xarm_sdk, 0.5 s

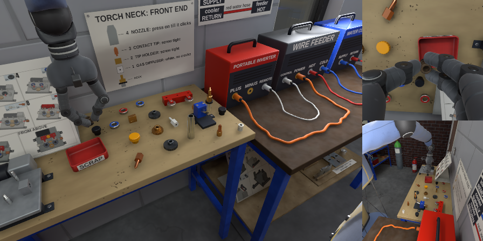R 740 265 972, -1 -1 -100, 14 99 -1, 4, tips 0 -13 176, 15 11 178, -15 15 178. Base. Camera 183 326 1320, 66 -45 -60, -58 -81 -3
arm.set_servo_cartesian([739.9, 264.5, 972.5, -179.5, -0.6, 171.9])
arm.set_gripper_position(23)
arm.move_thumb(0.0, -13.5, 176.2)
arm.move_index(15.2, 10.9, 177.6)
arm.move_middle(-15.2, 15.3, 178.1)
base.move(0.0, 0.0, 0.0)

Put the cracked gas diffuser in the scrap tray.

arm.set_servo_cartesian([749.7, 301.5, 934.7, -179.9, -0.1, 171.9])
arm.set_gripper_position(0)
arm.move_thumb(0.0, -6.0, 173.3)
arm.move_index(15.2, 6.9, 176.0)
arm.move_middle(-15.2, 8.1, 175.9)
base.move(0.0, 0.2, 0.0)
